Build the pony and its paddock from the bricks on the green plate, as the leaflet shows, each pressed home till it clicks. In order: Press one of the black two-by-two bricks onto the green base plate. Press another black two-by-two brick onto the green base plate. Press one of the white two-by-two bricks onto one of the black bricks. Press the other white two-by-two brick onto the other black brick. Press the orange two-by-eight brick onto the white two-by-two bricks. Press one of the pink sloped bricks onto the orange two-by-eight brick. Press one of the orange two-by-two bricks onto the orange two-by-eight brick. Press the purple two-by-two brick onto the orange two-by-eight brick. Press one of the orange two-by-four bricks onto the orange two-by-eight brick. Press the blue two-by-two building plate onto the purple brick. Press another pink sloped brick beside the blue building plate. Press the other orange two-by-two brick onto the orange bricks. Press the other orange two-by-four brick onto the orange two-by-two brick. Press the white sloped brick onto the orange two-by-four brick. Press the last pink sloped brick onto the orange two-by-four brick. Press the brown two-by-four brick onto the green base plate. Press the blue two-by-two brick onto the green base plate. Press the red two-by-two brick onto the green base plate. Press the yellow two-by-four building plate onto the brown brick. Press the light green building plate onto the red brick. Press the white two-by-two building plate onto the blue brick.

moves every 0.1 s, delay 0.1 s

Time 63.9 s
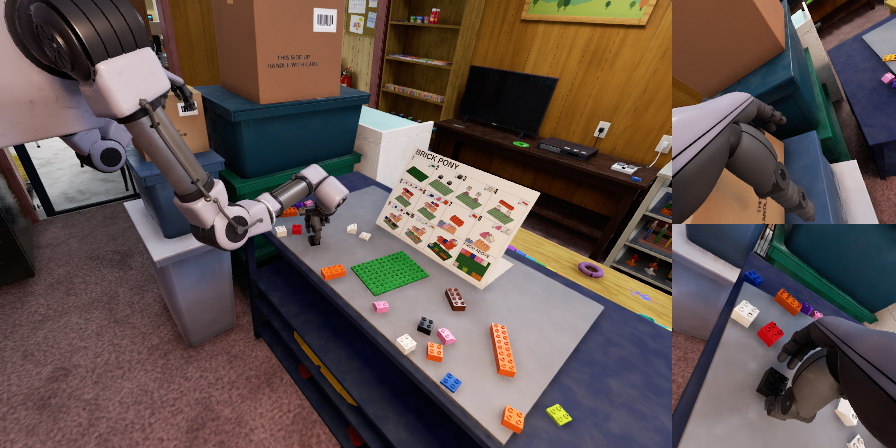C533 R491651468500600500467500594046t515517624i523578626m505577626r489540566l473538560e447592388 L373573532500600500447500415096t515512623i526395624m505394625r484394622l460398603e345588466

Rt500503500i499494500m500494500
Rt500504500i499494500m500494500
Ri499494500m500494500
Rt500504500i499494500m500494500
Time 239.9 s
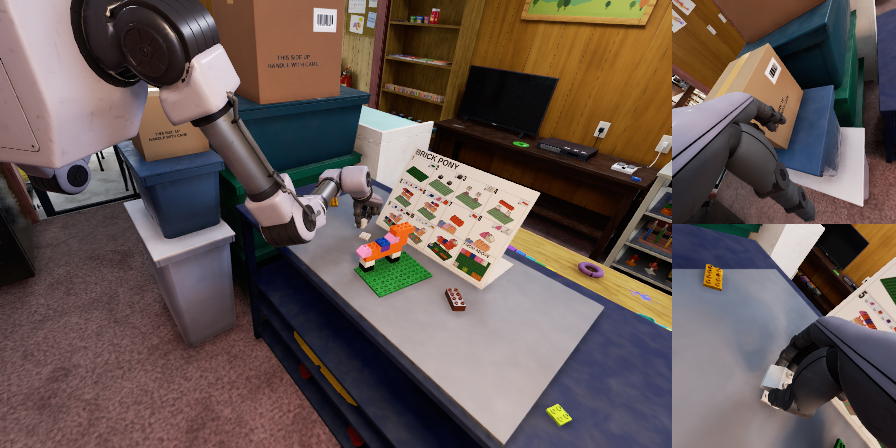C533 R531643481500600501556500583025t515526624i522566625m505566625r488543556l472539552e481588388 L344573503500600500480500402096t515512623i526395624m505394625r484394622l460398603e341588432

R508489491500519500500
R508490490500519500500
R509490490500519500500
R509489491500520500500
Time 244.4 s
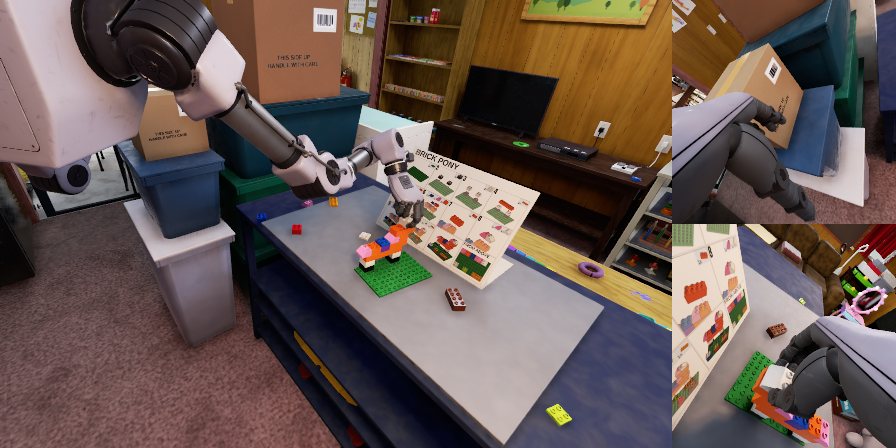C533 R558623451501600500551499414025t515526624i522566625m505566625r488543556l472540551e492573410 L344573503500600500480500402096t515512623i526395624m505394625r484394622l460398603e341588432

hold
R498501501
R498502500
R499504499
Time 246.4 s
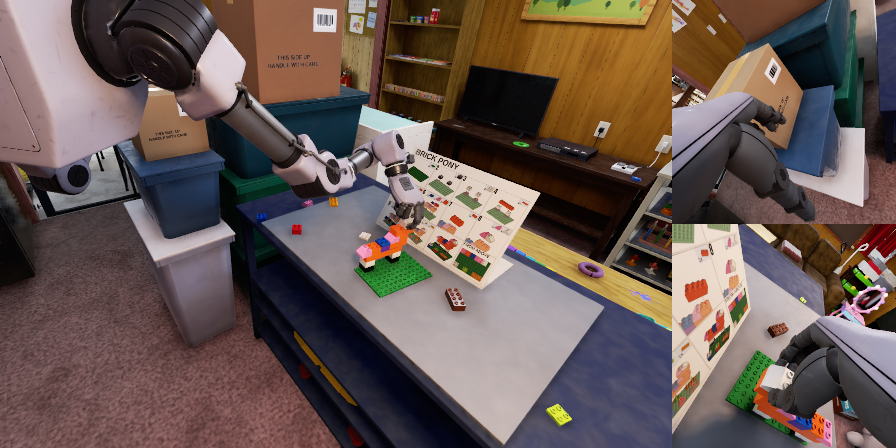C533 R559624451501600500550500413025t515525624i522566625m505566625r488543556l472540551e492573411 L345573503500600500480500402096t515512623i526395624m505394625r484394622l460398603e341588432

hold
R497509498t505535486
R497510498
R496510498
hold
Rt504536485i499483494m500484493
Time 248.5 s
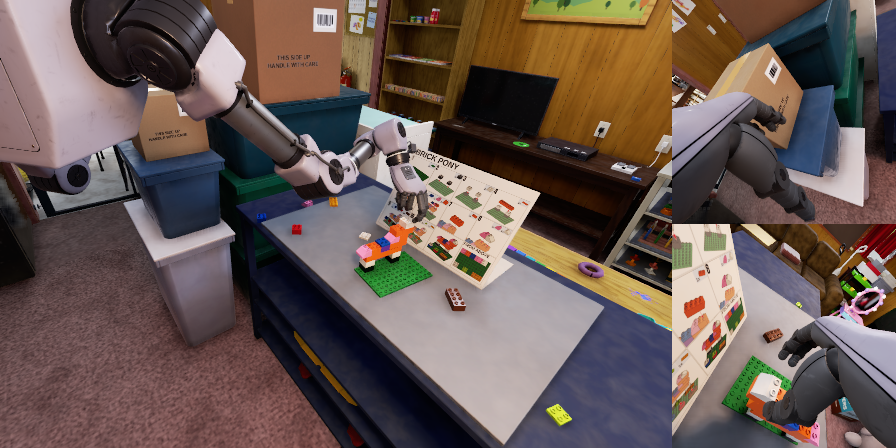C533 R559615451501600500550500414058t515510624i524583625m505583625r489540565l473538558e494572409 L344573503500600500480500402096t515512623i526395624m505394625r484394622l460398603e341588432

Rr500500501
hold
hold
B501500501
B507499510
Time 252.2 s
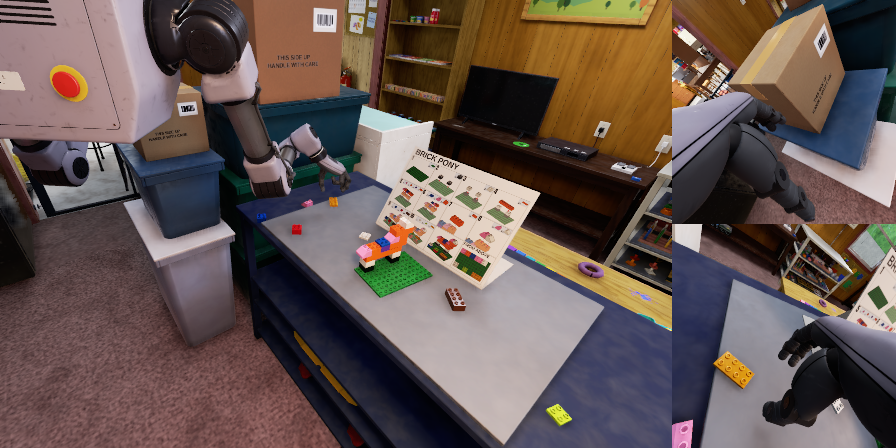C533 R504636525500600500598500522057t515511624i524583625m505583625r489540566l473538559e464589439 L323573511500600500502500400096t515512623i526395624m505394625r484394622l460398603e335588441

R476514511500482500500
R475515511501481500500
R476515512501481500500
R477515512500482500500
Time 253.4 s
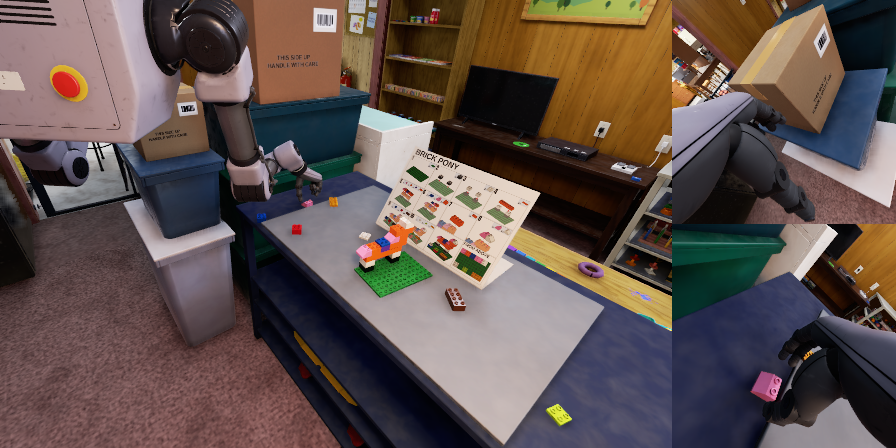C533 R482650535501600499568500573057t515511624i524583625m505583625r489540566l473538559e453591437 L323573511500600500502500400096t515512623i526395624m505394625r484394622l460398603e335588441

hold
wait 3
R500500499
hold
hold
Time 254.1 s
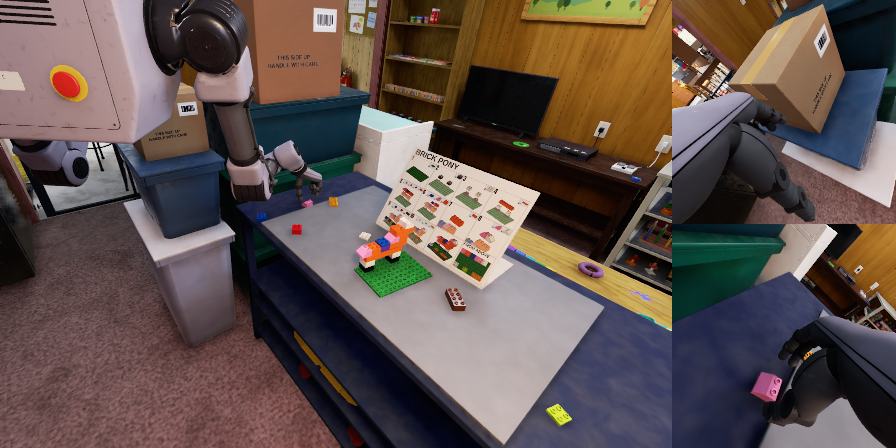C533 R482650535500600500568500573057t515511624i524583625m505583625r489540566l473538559e453591437 L323573511500600500502500400096t515512623i526395624m505394625r484394622l460398603e335588441

hold
R499505500501499501500t500503500i500498500m500499500
R499510500t500506500i499495500m500495500
R500514499
R500515500t500505500i500495500m500496500
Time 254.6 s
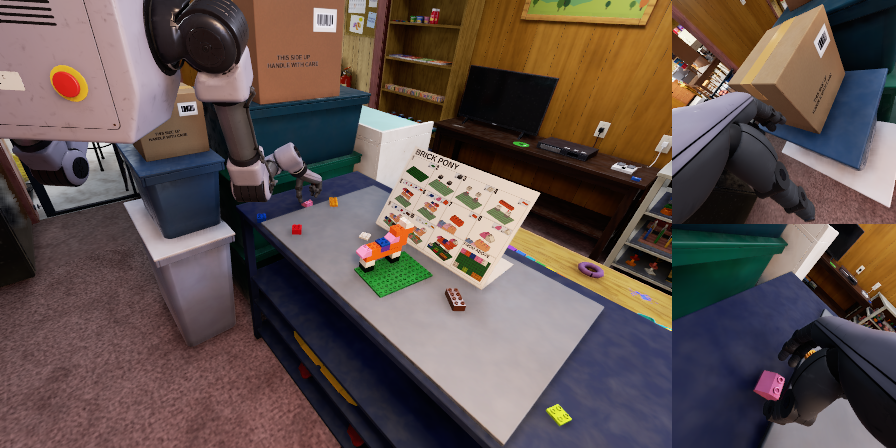C533 R481652535500600500568500573053t515513624i524581625m505581625r489540566l473538559e453591436 L323573511500600500502500400096t515512623i526395624m505394625r484394622l460398603e335588441

R500513500t500504500i500495500m500496500
R500508500i500496500m500496500
R500503500t500503500i500495500m500496500
Rt500503500i500496500m500496500
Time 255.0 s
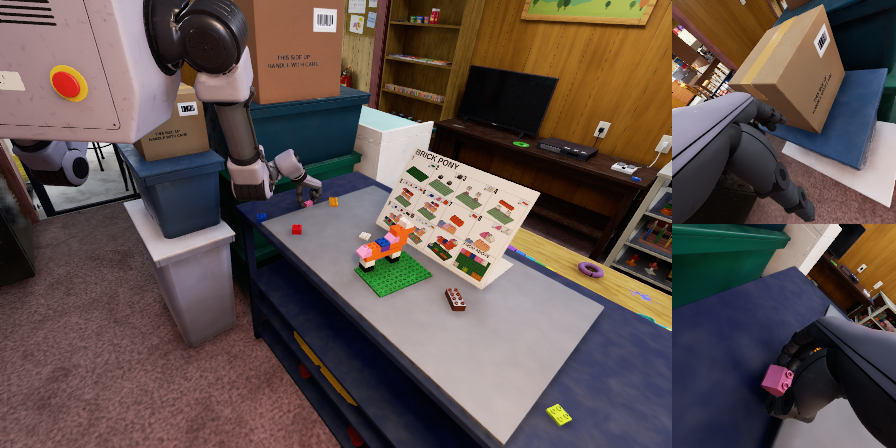C533 R481657535500600500568500573042t515518624i523575625m505576625r489540566l473538559e453591438 L323573511500600500502500400096t515512623i526395624m505394625r484394622l460398603e335588441

Rt500503500i500496500m500496500
Rt500503500i500496500m500496500
Rt500503500i500496500m500496500
Rt500503500i500496500m500496500
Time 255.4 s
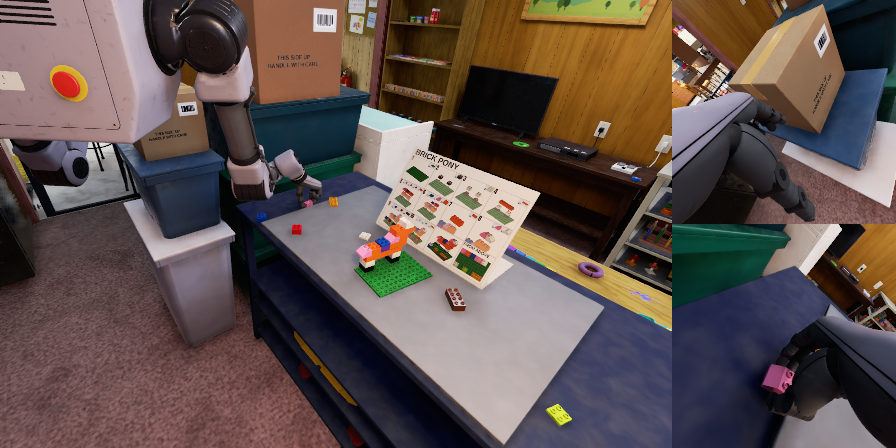C533 R481657535500600500568500573033t515522624i522569625m505571625r489540566l473538559e453591438 L323573511500600500502500400096t515512623i526395624m505394625r484394622l460398603e335588441

Rt500504500i500496500m500496500
Rt500499500i500501500m500496500
Rt501506499i500497499m500498499
Rt502520495i499490497m500492497r500500498l500500498
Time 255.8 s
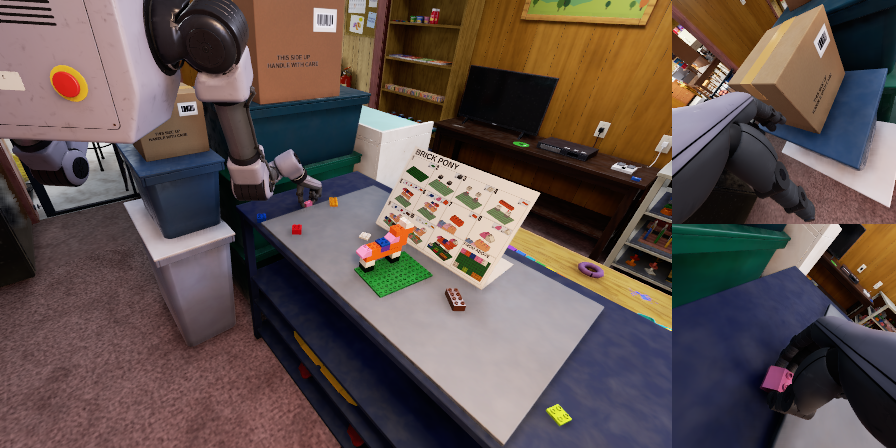C533 R482657535500600500568500573029t515523624i522567625m505567625r489540566l473538559e453591437 L323573511500600500502500400096t515512623i526395624m505394625r484394622l460398603e335588441

Rt503533488i499484495m500487494r500500497
Rt503535486i499482494m500485493r500500497l500500497
Ri498481494m500483493r500500497
R500495500r500500497l500500498
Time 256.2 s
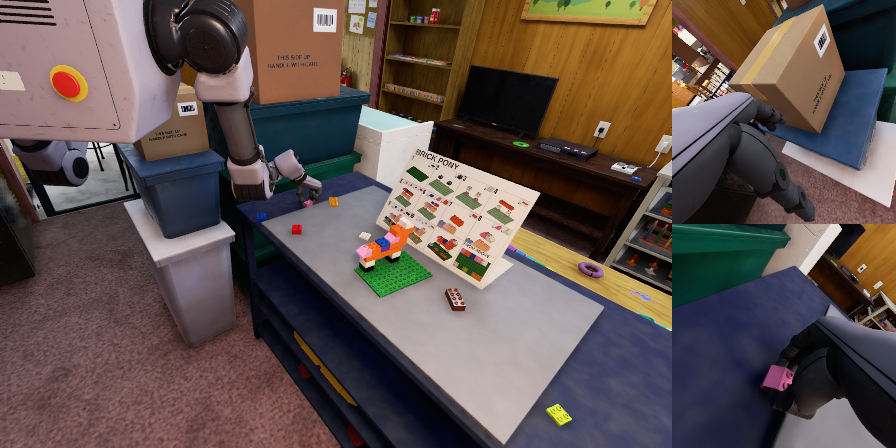C533 R481657535500600500568500573026t515526624i522566625m505567625r489540563l473538557e453591437 L323573511500600500502500400096t515512623i526395624m505394625r484394622l460398603e335588441

R500489500r500500497l500500498
R500480500t505533487r500500497l500500498
R500472501
R500465501r500501497l500501498
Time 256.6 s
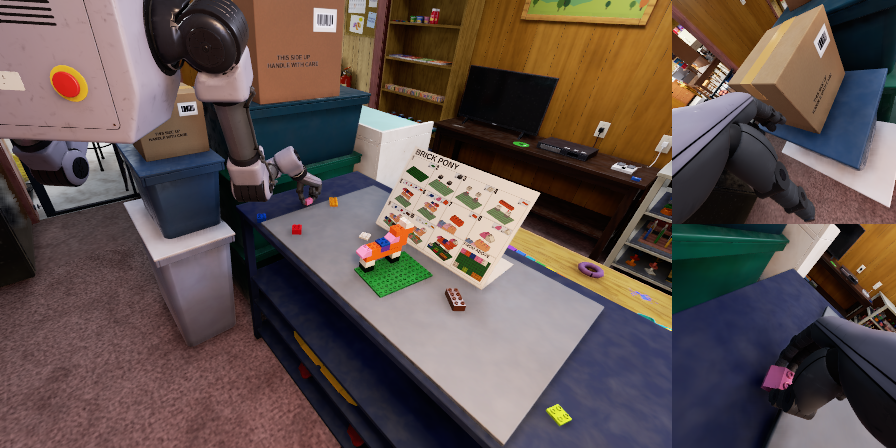C533 R481653534500600500568500573025t514526624i522566625m505567625r489540559l473538554e453591436 L323573511500600500502500400096t515512623i526395624m505394625r484394622l460398603e335588441

R500460500
R500458500
R500458500r500501499l500501498
R501464500
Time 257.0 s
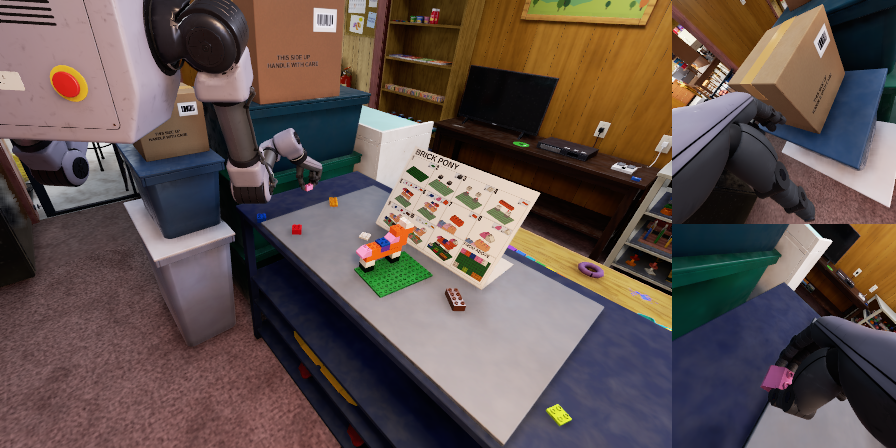C533 R481636535500600501568500573025t515526624i522566625m505567625r488541557l473539553e453592435 L323573511500600500502500400096t515512623i526395624m505394625r484394622l460398603e335588441

R500474500499500499500
R500485500
hold
hold
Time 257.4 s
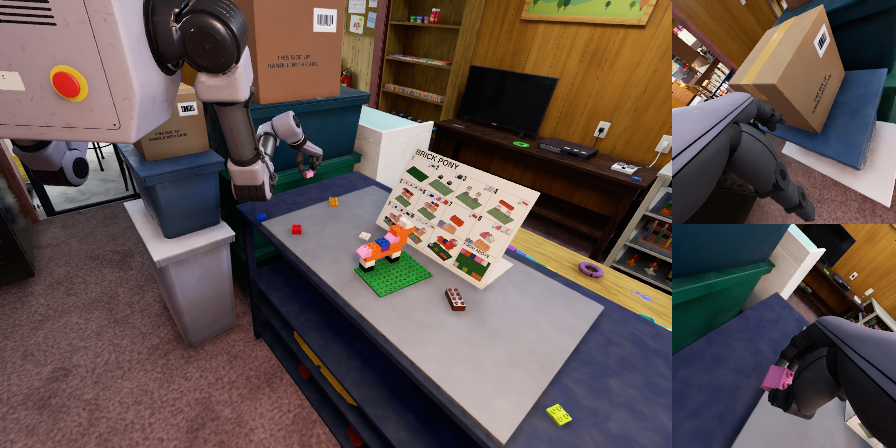C533 R481625535501600500568499573025t515526624i522566625m505567625r488542556l472540551e453591437 L323573511500600500502500400096t515512623i526395624m505394625r484394622l460398603e335588441

hold
B500499499
B498492491
B495479477
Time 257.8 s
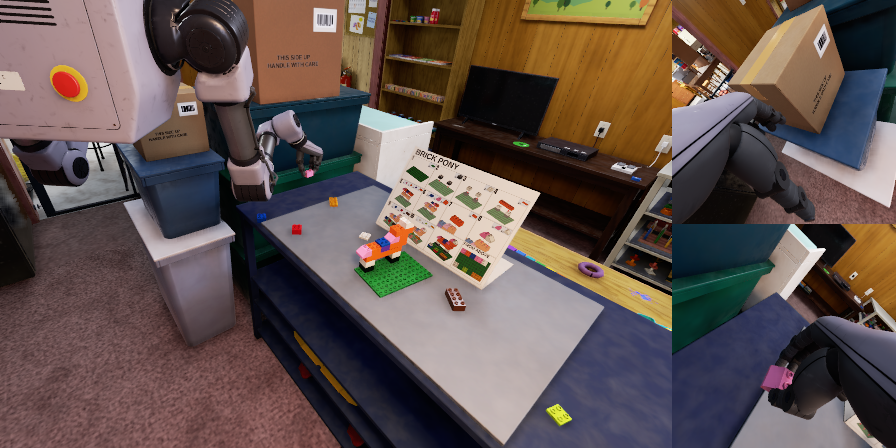C533 R482625534500600500568500573025t515526624i522566625m505567625r488542556l472540551e453591437 L324573511500600500502500400096t515512623i526395624m505394625r484394622l460398603e335588441

B492464461
B489452448
B486444440
B485443438
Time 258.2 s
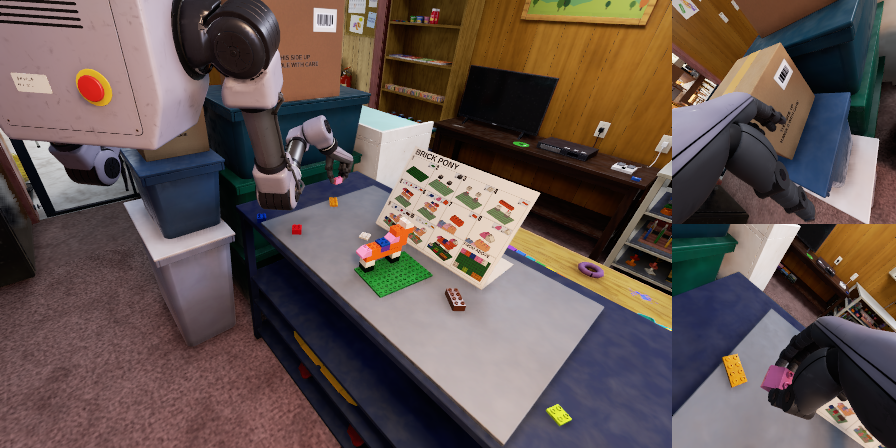C533 R514624519501600500576499564025t515526624i522566625m505567625r488542556l472540551e470591428 L354573515500600500489500401096t515512623i526395624m505394625r484394622l460398603e354588444

B486444439
B489452448
B491461457
B494476473
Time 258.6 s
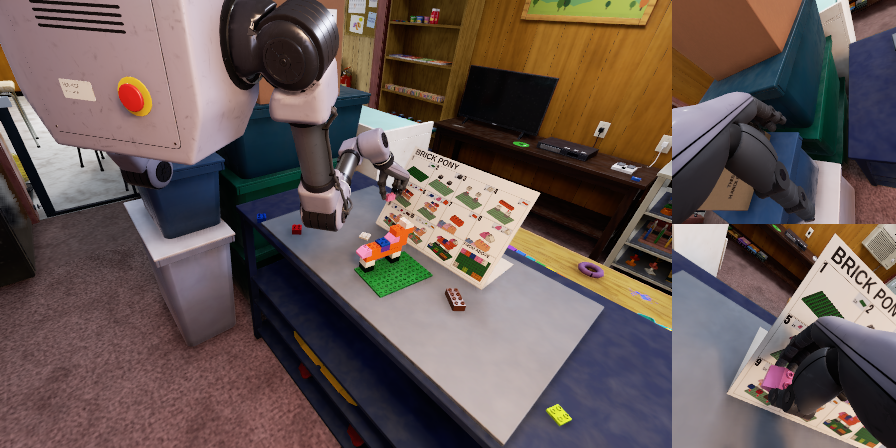C533 R556624491500600500586500551025t515526624i522566625m505567625r488542556l472540551e498591408 L398573514500600500473500404096t515512623i526395624m505394625r484394622l460398603e386588444

B498491489
hold
hold
hold
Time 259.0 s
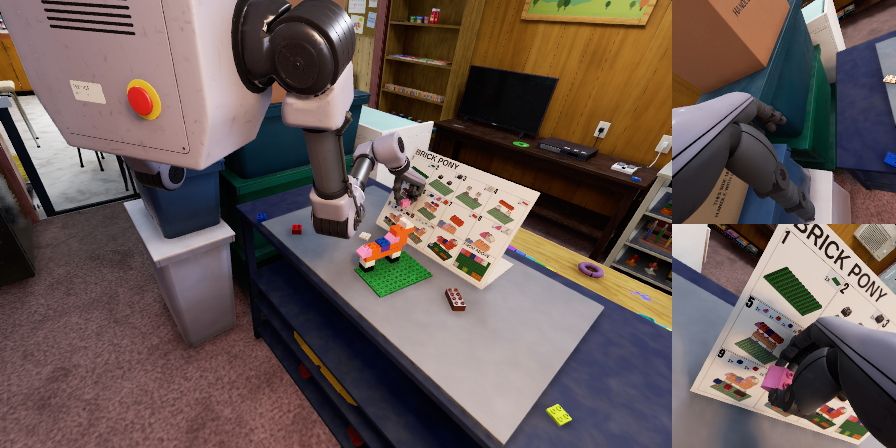C533 R563625485500600500588500548025t515526624i522566625m505566625r488542556l472540551e505591401 L405573514500600500470500405096t515512623i526395624m505394625r484394622l460398603e395588443

hold
hold
R499495499500498500500
R499491497500496500500
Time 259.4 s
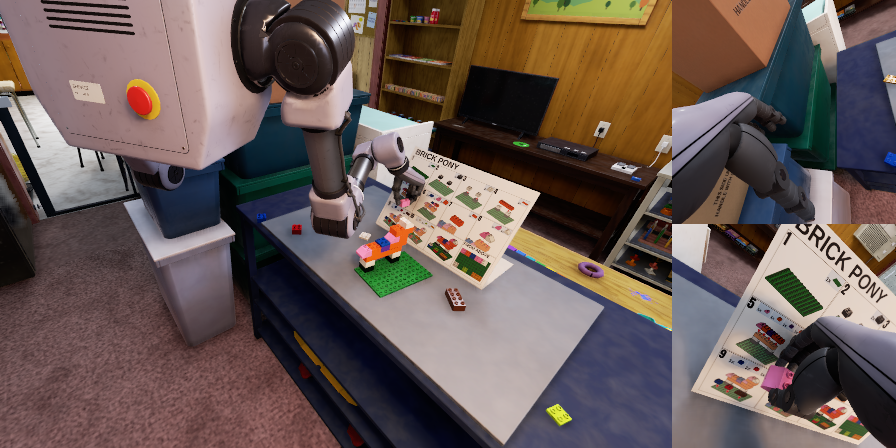C533 R563624485500600500588500548025t515526624i522566625m505566625r488542556l472540551e504591402 L405573514500600500470500405096t515512623i526395624m505394625r484394622l460398603e394588443

R498491493500493500500
R497493490500489500500
R496495487500485500500
R496495486500483500500
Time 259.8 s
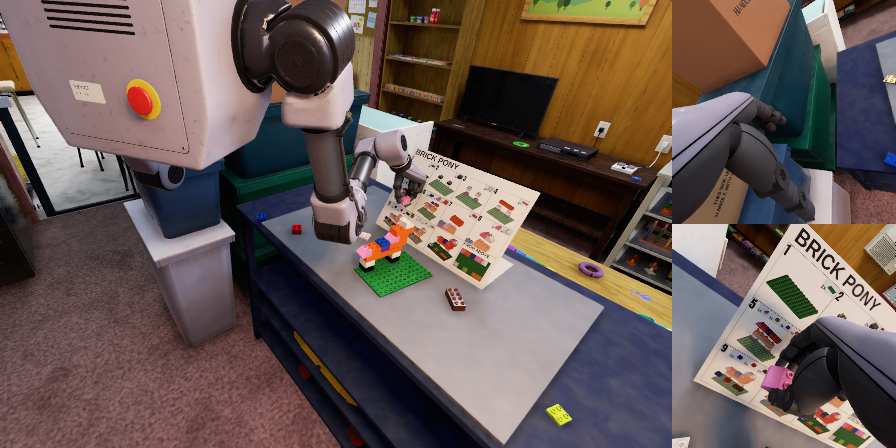C533 R562621482501600500581499559025t515526624i522566625m505566625r488542556l472540551e506592398 L405573514500600500470500405096t515512623i526395624m505394625r484394622l460398603e394588443

R495495485500481500500
R495496485500481501500
R495496485500482501500
R495495485500481500500
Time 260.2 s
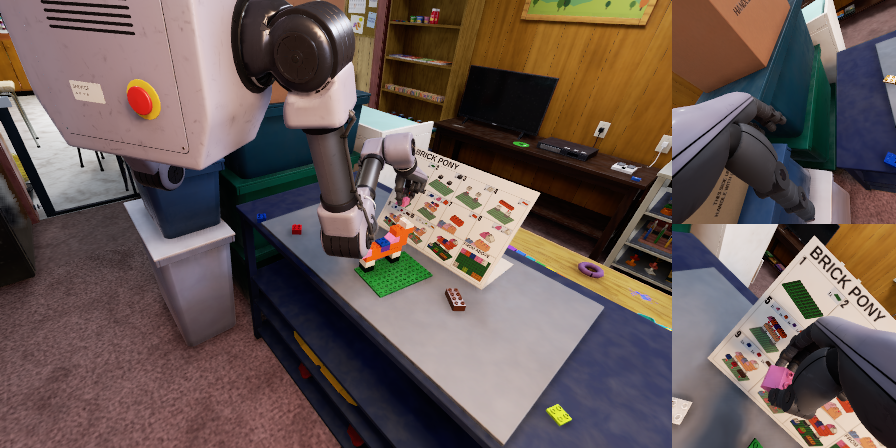C533 R560619476500600500562500578025t515526624i522566625m505566625r488542556l472540551e510594387 L405573514500600500470500405096t515512623i526395624m505394625r484394622l460398603e394588443

R495495485500481500500
R495496485500482501500
R495496485500482501500
R495496484500481501500
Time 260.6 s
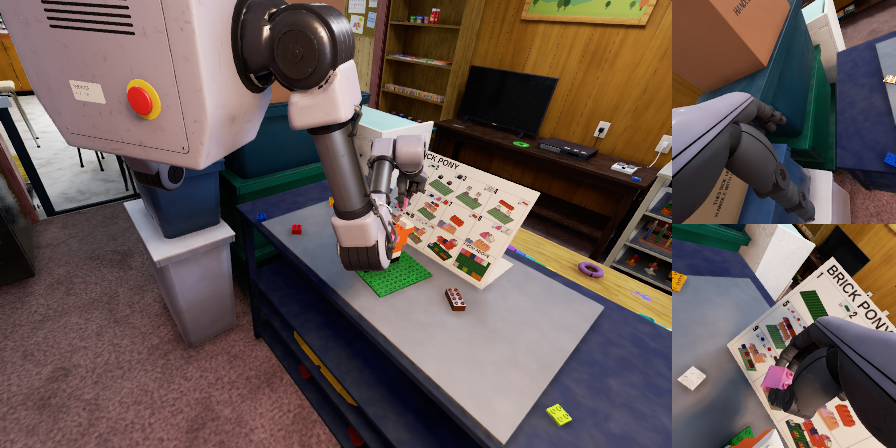C533 R557617469501600500538500592025t515526624i522566625m505566625r488542556l472540551e518593376 L405573514500600500470500405096t515512623i526395624m505394625r484394622l460398603e394588443

R495496485500482501500
R495495485500482500500
R495496485500482500500
R495496484500481501500
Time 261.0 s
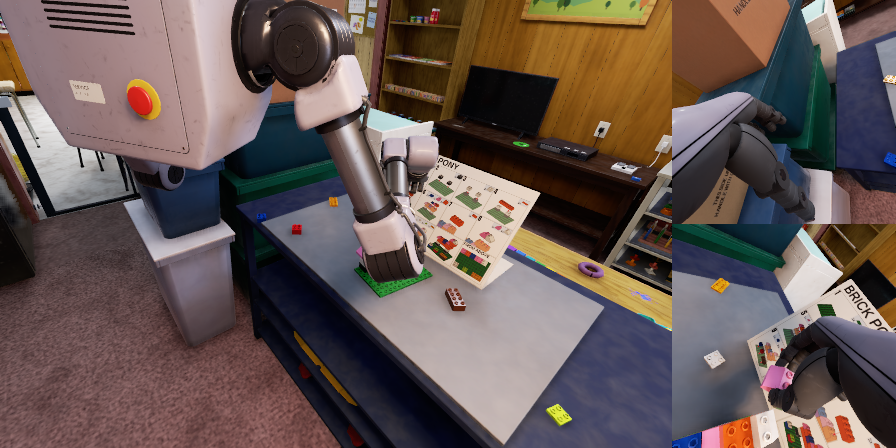C533 R555615463501600500512500599025t515526624i522566625m505566625r488542556l472540551e529588365 L405573514500600500470500405096t515512623i526395624m505394625r484394622l460398603e394588443

R495496485500481501500
R495497485500482501500
R495498485500482501500
R496500485500482500500
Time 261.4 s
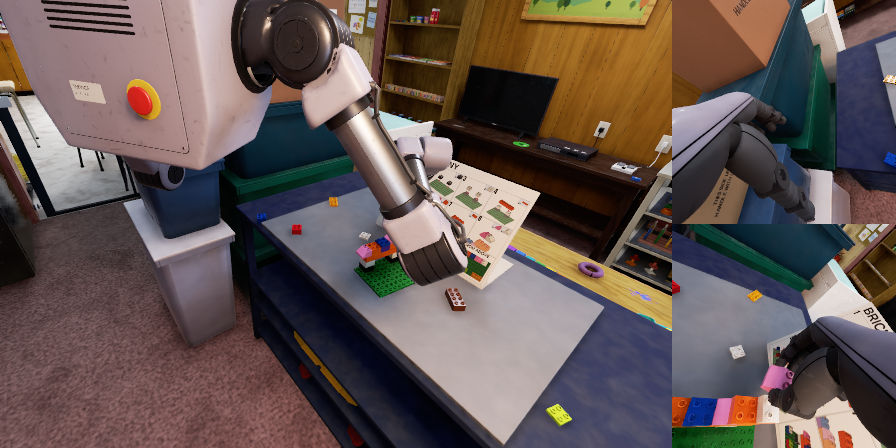C533 R553614456500600500485500599025t515526624i522566625m505566625r488542556l472540551e542578355 L405573514500600500470500405096t515512623i526395624m505394625r484394622l460398603e394588443

R496501485500481500500
R495504485500482501500
R496508488500485501500
R497512490500488501500
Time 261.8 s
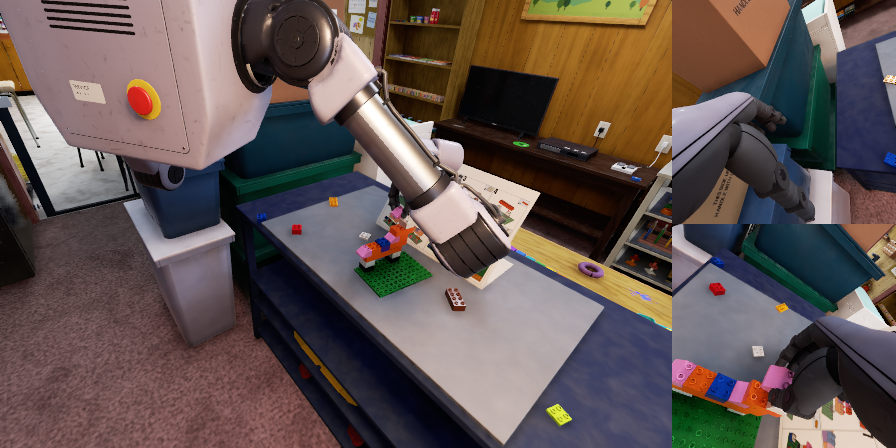C533 R551615450500600500459500591025t515526624i522566625m505566625r488542556l472540551e551568348 L405573514500600500470500405096t515512623i526395624m505394625r484394622l460398603e394588443

R498514494500492500500
R499513497
R499508500500499500500
hold
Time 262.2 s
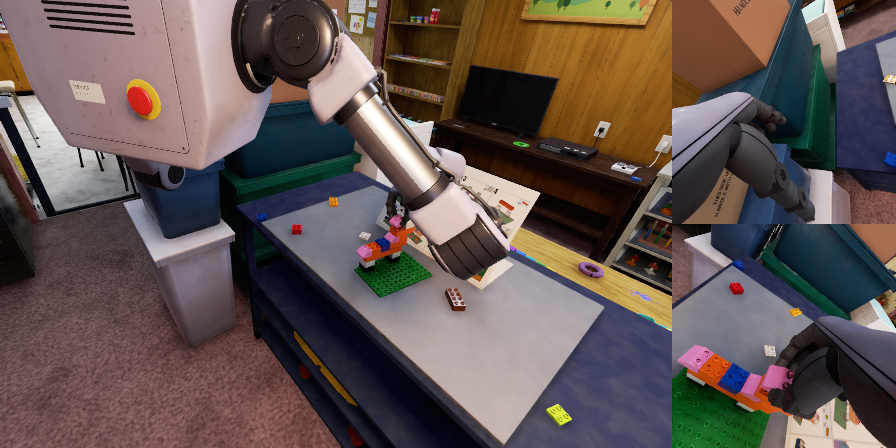C533 R550620448500600500451500587025t515526624i522566625m505566625r488542556l472540551e551568348 L405573514500600500470500405096t515512623i526395624m505394625r484394622l460398603e394588443

hold
hold
hold
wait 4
R502503501499500501500
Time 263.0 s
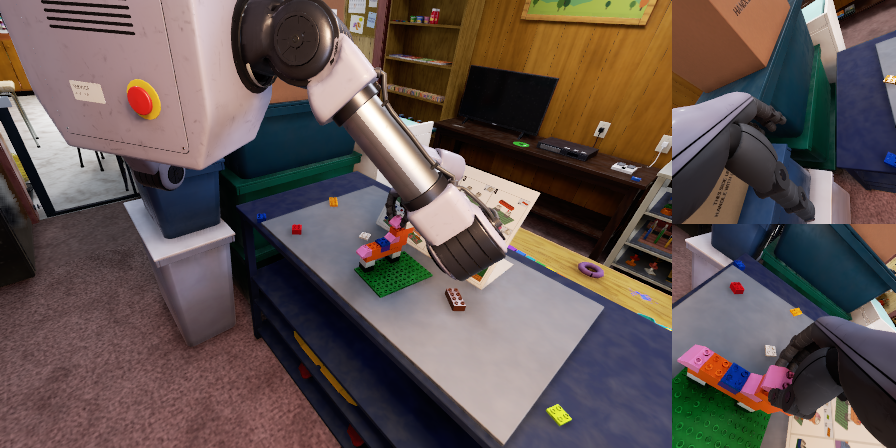C533 R551620448500600500451500587025t515526624i522566625m505566625r488542556l472540551e550569348 L405573514500600500470500405096t515512623i526395624m505394625r484394622l460398603e394588443

R503506502499501501500
R502506502
R501504501
R501502501
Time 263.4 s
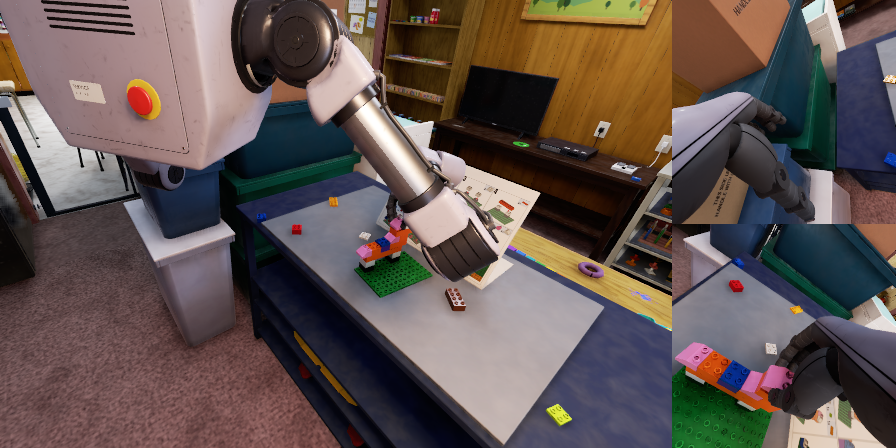C533 R551622448499600499451500587025t515526624i522566625m505566625r488542556l472540551e549570349 L405573514500600500470500405096t515512623i526395624m505394625r484394622l460398603e394588443

R501501501
R499501500
R498502499
R499502498
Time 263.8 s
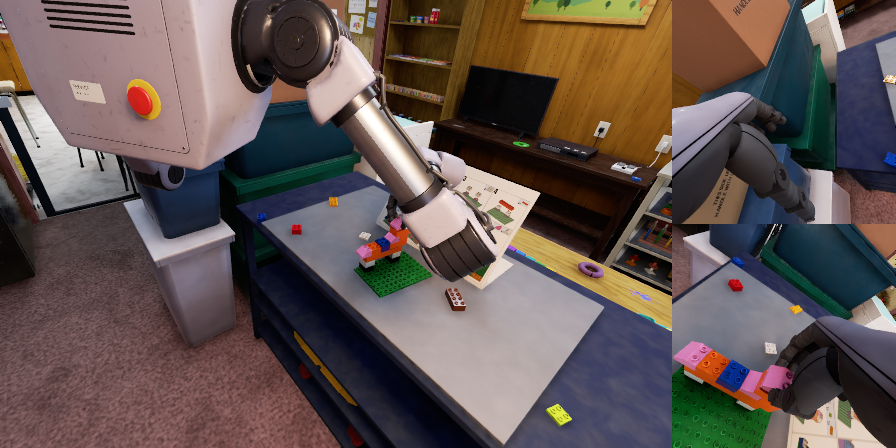C533 R552622448499600499451500587025t515526624i522566625m505566625r488542556l472540551e548571350 L405573514500600500470500405096t515512623i526395624m505394625r484394622l460398603e394588443

R501502497
R502502499
hold
R499502501
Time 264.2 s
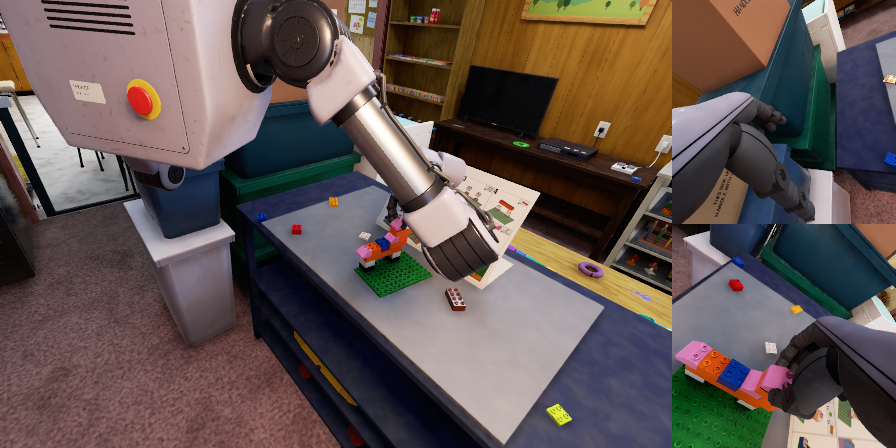C533 R552623448499600499451500587025t515526624i522566625m505566625r488542556l472540551e549570349 L405573514500600500470500405096t515512623i526395624m505394625r484394622l460398603e394588443

R498502500
R499504499
R499506498
R499507498
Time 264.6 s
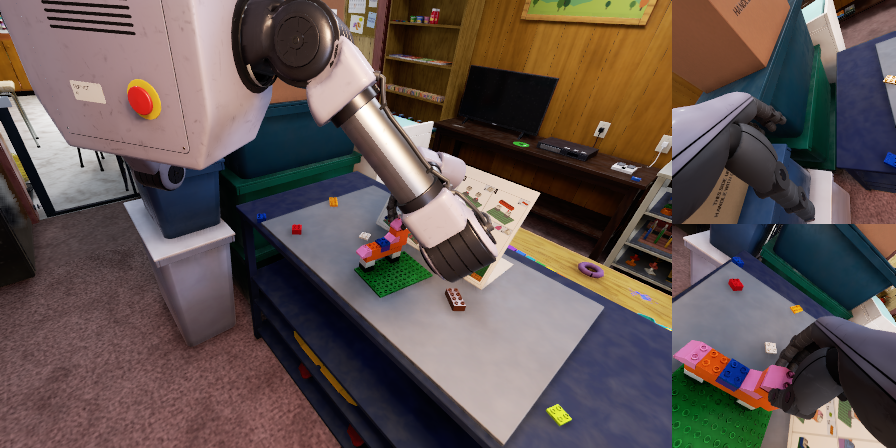C533 R552623448499600500451500587025t515526624i522566625m505566625r488542556l472540551e548571350 L405573514500600500470500405096t515512623i526395624m505394625r484394622l460398603e394588443

R499509498
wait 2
R499508497
hold
R499508497
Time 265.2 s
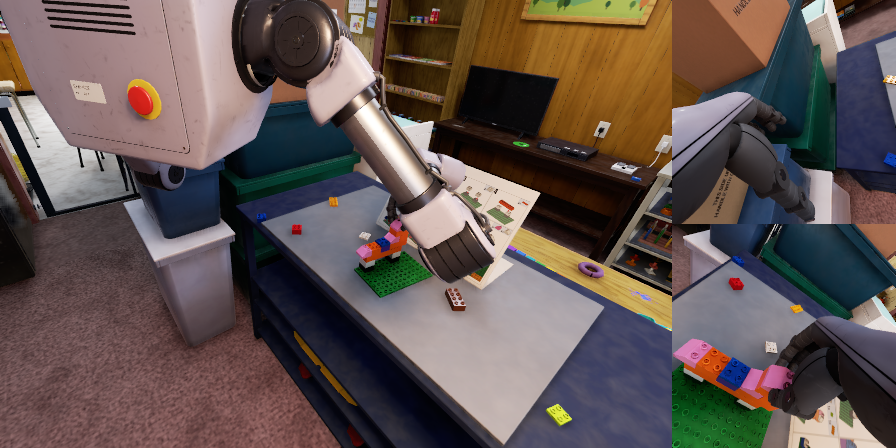C533 R552624448500600500451500587025t515526624i522566625m505566625r488542556l472540551e548572350 L406573514500600500470500405096t515512623i526395624m505394625r484394622l460398603e394588443

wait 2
R499505499t502518495i499491497m500492497
R499501500500500500500t500501500i500499500m500499500
R500501500t500499500i500501500m500501500
R500500500
Ri500501500m500501500
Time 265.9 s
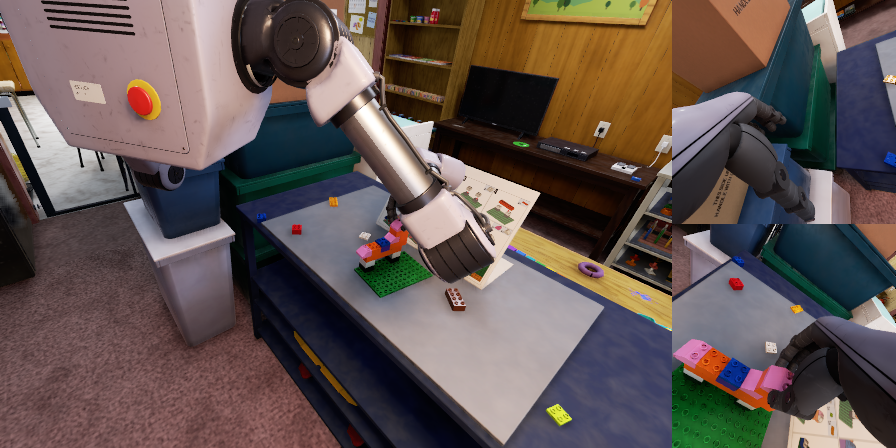C533 R552624448500600500451500587029t515523624i522567625m505567625r488542556l472540551e548571350 L405573514500600500470500405096t515512623i526395624m505394625r484394622l460398603e394589443

R500499500t500500499i500501500m500501500
R500494500t500496500i500505500m500505500
R501487499500499500500t500492500i501508500m500508500r500499505l500499504
R505480495500496500500t501490500i501510500m500511500
